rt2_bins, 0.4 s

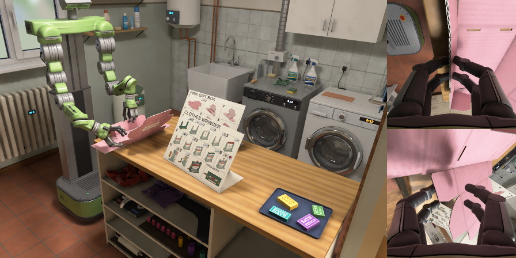R 652 -155 911, 47 69 -54, -40 72 57, 52, tips 19 -34 146, 18 34 147, -18 34 147, -18 -34 147. L 478 58 902, 14 -16 -98, 99 -4 15, 0, tips 19 8 143, 18 -5 142, -18 -5 142, -18 7 142. Base. Camera 1943 -1141 1739, -56 71 -43, 78 63 4

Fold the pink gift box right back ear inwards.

0 101 154 147 93 128 101 150 128 128 128 128 128 128 128 128 128 128 128 128 128 128 128 128 128 128 255 128 128 128 128 128 128 128 128 128 128 128 128 128 128 128
